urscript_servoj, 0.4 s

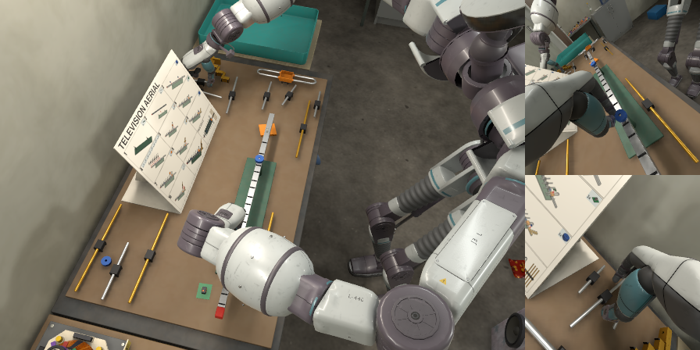R joints 120 70 -120 91 69 -31 35, 764 -522 60, 0 0 -100, 100 2 0, 39, tips 21 17 154, 22 99 155, 9 54 93. L joints 109 44 -99 87 125 -69 -84, 698 153 105, 0 -1 -100, 43 90 -1, 0, tips 17 -54 149, 25 -68 154, 9 -54 86. Torso joints 467. Base. Camera 730 688 1119, -11 -58 -80, -99 13 5
servoj([2.0899, 1.2185, -2.0968, 1.5885, 1.1990, -0.5461, 0.6186]) # right
rq_move(172) # right
set_thumb([0.021, 0.017, 0.154]) # right
set_index([0.022, 0.099, 0.155]) # right
set_middle([0.009, 0.054, 0.093]) # right
servoj([1.9014, 0.7726, -1.7285, 1.5185, 2.1807, -1.1995, -1.4653]) # left
rq_move(255) # left
set_thumb([0.017, -0.054, 0.149]) # left
set_index([0.025, -0.068, 0.154]) # left
set_middle([0.009, -0.054, 0.086]) # left
set_torso([0.467])
set_base([0.000, 0.000, 0.0000])

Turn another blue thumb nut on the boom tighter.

servoj([2.0916, 1.2215, -2.0963, 1.5934, 1.1947, -0.5481, 0.6220]) # right
rq_move(171) # right
servoj([1.8974, 0.7542, -1.7189, 1.4930, 2.1839, -1.2667, -1.5371]) # left
set_thumb([0.022, -0.051, 0.153]) # left
set_index([0.024, -0.071, 0.155]) # left
set_middle([0.009, -0.054, 0.093]) # left
set_base([0.000, 0.000, 0.0005])
